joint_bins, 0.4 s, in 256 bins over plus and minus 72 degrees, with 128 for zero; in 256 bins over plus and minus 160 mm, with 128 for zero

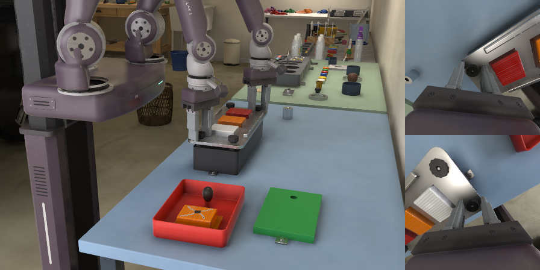R joints -27 11 37 115 1 16 -125, 309 -58 101, -1 0 -100, -48 -88 0, 38. L joints 8 21 33 100 0 26 125, 413 241 101, -1 0 -100, -73 -68 1, 38. Torso joints 738. Base. Camera 621 -1135 491, -26 91 -33, 96 27 0

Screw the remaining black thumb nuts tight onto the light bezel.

128 128 129 128 126 127 106 1 128 128 128 128 129 127 151 0 128 128 128 128
